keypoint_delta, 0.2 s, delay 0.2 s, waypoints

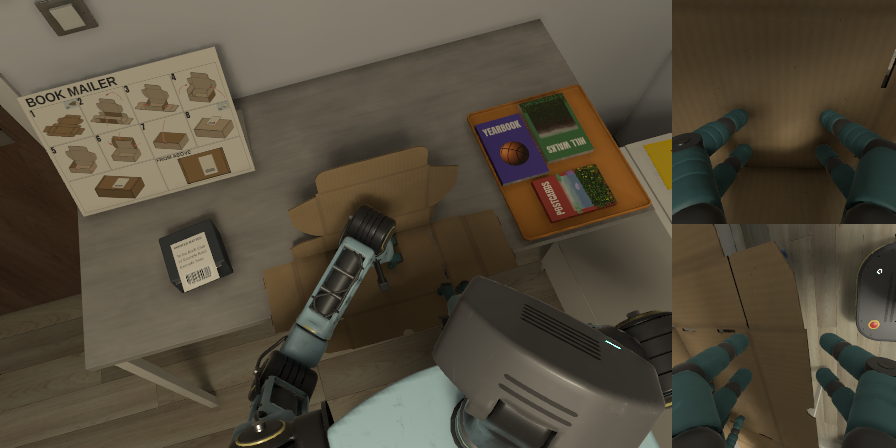R 143 1070 317, -14 91 40, 7 41 -91, 62, tips 19 -39 131, 19 39 131, -19 39 131, -19 -39 131. L -18 1077 430, -3 99 11, -97 0 -25, 62, tips 18 39 131, 19 -39 131, -19 -39 131, -19 39 131. Base. Camera 1977, -8 90 44, 100 9 0

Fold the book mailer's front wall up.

R468522479488452537503487561t500499500i500500500m500499500 L501513497494498504503499506t501497501i500498500m500500500r500500500 B500499500
